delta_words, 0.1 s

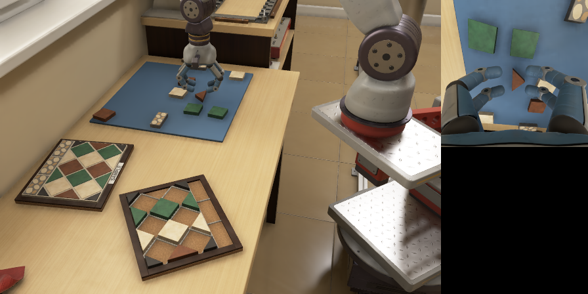R -61 615 1143, 0 100 -1, -100 0 9, 34, tips 18 -26 131, 18 25 131, -18 25 130, -18 -25 131. Base. Camera 670, 0 59 81, 100 0 0

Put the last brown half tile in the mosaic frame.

R left 1 down 12 away 27 cw 2 close 1t500501501i500500500m500500500r500500500 B500500500
